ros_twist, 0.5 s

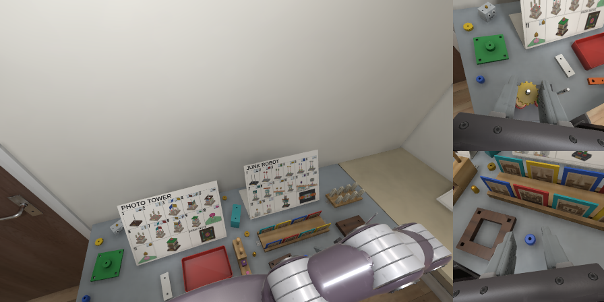R 190 -468 870, 61 36 -70, 49 -87 -1, 40. L 217 369 984, 61 -36 -71, -51 -86 1, 34. Base. Head -17 43. Camera 19 -25 1743, 70 -21 -68, -29 -96 0

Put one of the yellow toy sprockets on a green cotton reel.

right_twist: {linear: {x: 0.000, y: 0.000, z: 0.000}, angular: {x: 0.00, y: 0.00, z: 0.00}}
right_gripper: {position: 0.040}
left_twist: {linear: {x: 0.003, y: -0.004, z: -0.033}, angular: {x: 0.00, y: 0.00, z: 0.00}}
left_gripper: {position: 0.025}
cmd_vel: {linear: {x: 0.000, y: 0.000}, angular: {z: 0.000}}
head: {pan: 0.00, tilt: 0.00}
